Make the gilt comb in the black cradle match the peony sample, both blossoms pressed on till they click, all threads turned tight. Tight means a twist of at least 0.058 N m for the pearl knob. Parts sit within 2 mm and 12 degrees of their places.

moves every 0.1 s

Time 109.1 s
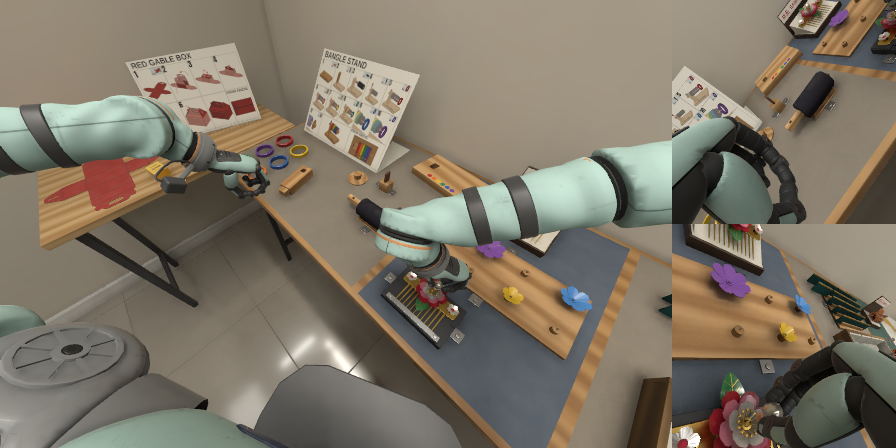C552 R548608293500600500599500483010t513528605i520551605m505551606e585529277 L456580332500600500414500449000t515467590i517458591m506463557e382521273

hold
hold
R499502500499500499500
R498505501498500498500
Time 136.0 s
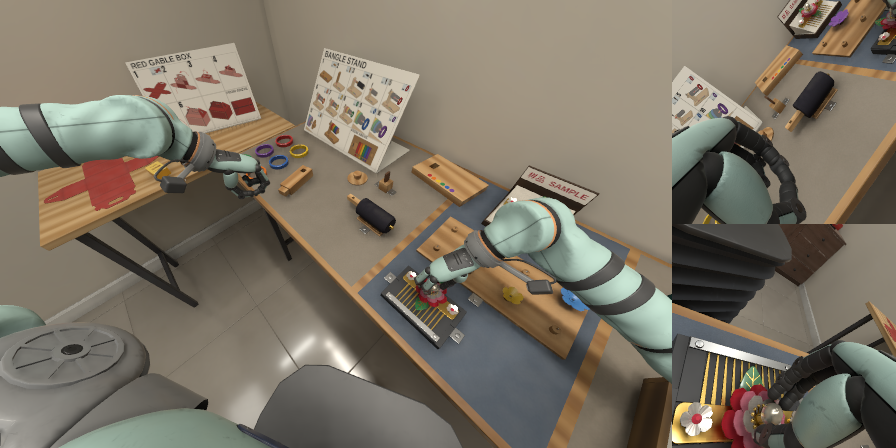C552 R548613293500600500401500488022t512521605i520556605m505557605e614586242 L456580332500600500414500449000t515467590i517458591m506463557e382521273

R500498499500475500500m500501500
R500498499500462500500
R500499499500451500500
R501498500500447499500
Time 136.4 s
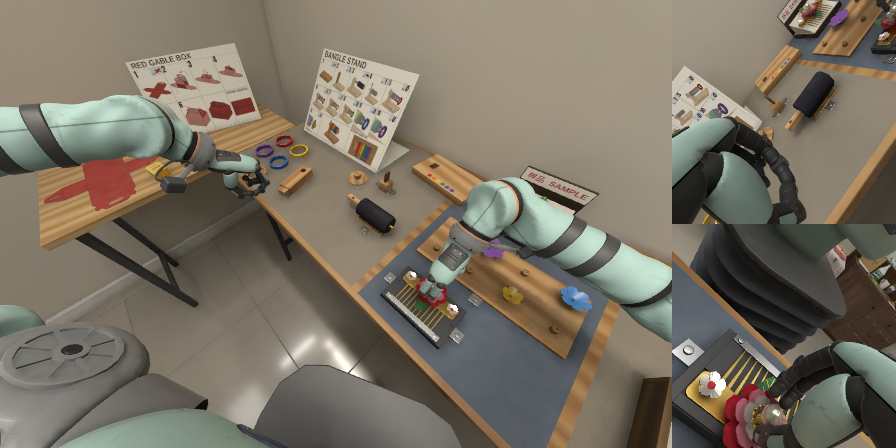C552 R548613293500600500426500433024t513521605i520557605m505557605e611575254 L456580332500600500414500449000t515467590i517458591m506463557e382521273

R500497500500447499500
R500498499500446500500
R500498499500446500500
R500498499500446500500e470464526
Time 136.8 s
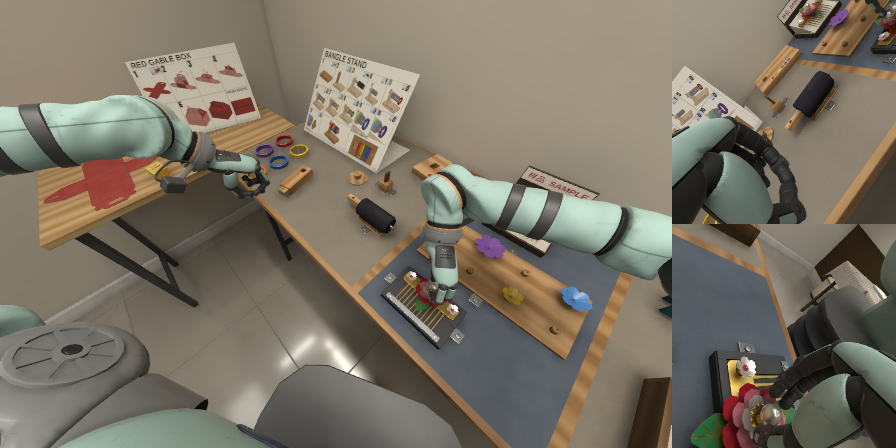C552 R548613293500600500498500400024t513521605i520557605m505557605e600557269 L456580332500600500414500449000t515467590i517458591m506463557e382521273

R500498499500446500500
R500499499500446500500
R500498499500446500500
R500498499500447500500
